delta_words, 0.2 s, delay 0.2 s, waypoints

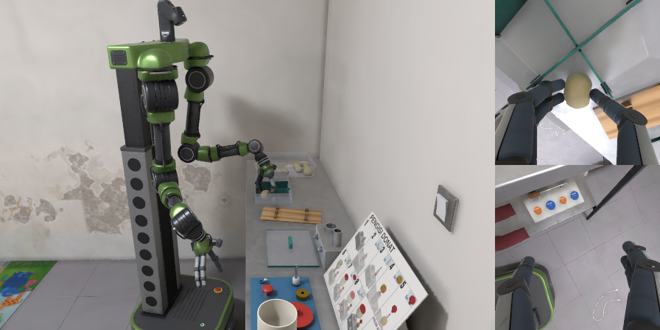R -143 869 1157, 25 91 -34, -37 -24 -90, 126, tips 0 -75 146, 12 74 147, -12 74 147. L 84 820 1768, -1 100 -3, 74 -1 -67, 36, tips 0 27 146, 12 -26 147, -12 -26 147. Base. Camera 1672, 0 36 93, 100 1 0

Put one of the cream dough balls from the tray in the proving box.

R up 1 tipaway 0i500500500m500500500 L down 9 tipaway 0 close 4t500499500i500501500m500502500 B500500500
